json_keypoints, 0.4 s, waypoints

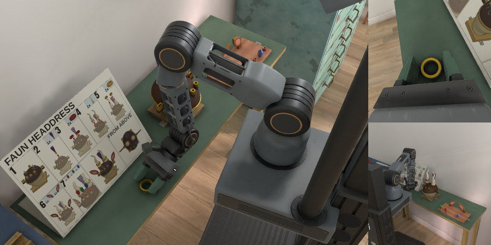R 400 170 25, 33 80 -50, 93 -37 0, 52. Base. Camera 32 754 1152, 24 -58 -78, -92 -38 0
{"arm": {"points": [361.4, 73.1, 84.9, 367.1, 183.0, 25.0, 433.8, 156.2, 25.3]}, "base": [0.0, 0.0, 0.000]}

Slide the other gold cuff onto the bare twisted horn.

{"arm": {"points": [361.4, 73.4, 84.9, 385.9, 175.7, 25.1, 415.4, 163.8, 25.2]}}
